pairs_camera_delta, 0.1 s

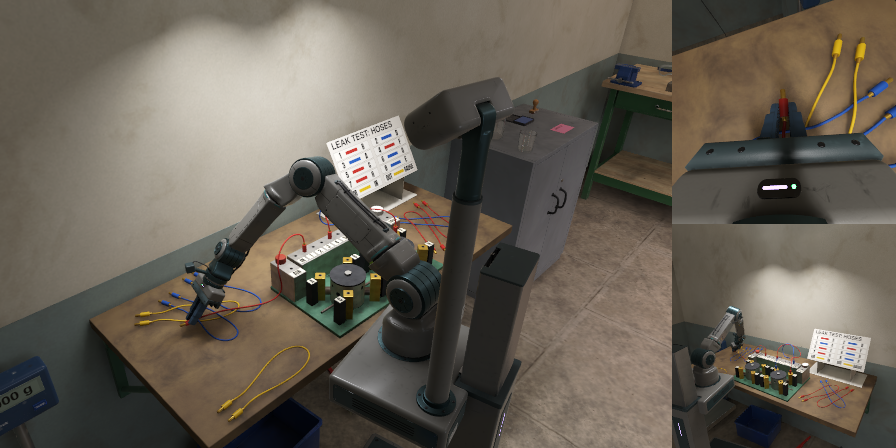R -415 272 1561, -51 85 11, -54 -42 73, 12. Base. Camera 1094, 1 -86 -52

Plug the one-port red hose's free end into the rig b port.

position x=+15 y=-54 z=-6 rotation rx=-4.6 ry=+6.5 rz=-4.0 grip=-12 | base forward=+0 left=+0 turn_left=+0.0
